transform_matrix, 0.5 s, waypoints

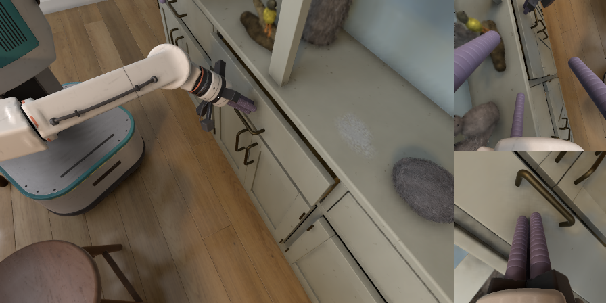R 695 315 611, 51 56 -65, -33 -57 -75, 8. L 426 390 809, 68 -8 -73, -45 -83 -32, 116. Camera 921 -99 1134, -31 43 -85, 80 60 2
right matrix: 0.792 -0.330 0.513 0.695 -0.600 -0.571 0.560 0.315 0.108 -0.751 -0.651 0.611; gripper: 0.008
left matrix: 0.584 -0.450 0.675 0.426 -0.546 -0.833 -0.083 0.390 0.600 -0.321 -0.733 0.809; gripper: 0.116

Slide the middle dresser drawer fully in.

right matrix: 0.795 -0.320 0.514 0.707 -0.597 -0.562 0.572 0.339 0.106 -0.762 -0.639 0.611; gripper: 0.000
left matrix: 0.583 -0.451 0.676 0.427 -0.547 -0.833 -0.083 0.389 0.601 -0.322 -0.732 0.809
